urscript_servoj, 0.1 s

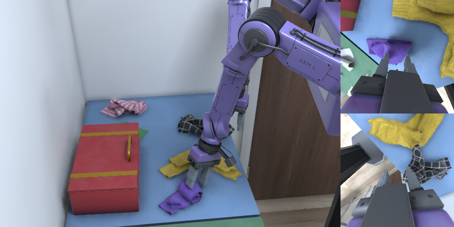R joints 121 18 36 125 -73 -46 28, 354 -107 119, 0 -1 -100, 96 -28 0, 48. L joints 118 -20 15 102 -69 -25 53, 461 112 48, 24 20 -95, -74 -60 -31, 43. Torso joints 826. Base. Camera 435 950 890, 10 -82 -57, -99 -11 -2
servoj([2.1089, 0.3144, 0.6271, 2.1781, -1.2691, -0.8077, 0.4886]) # right
rq_move(124) # right
servoj([2.0588, -0.3456, 0.2696, 1.7846, -1.2125, -0.4347, 0.9175]) # left
rq_move(137) # left
set_torso([0.826])
set_base([0.000, 0.000, 0.0000])

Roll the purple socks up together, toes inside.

servoj([2.1103, 0.3152, 0.6279, 2.1785, -1.2667, -0.8089, 0.4874]) # right
servoj([2.0353, -0.3346, 0.2715, 1.7713, -1.2429, -0.4475, 0.9419]) # left
set_base([0.000, 0.000, 0.0005])
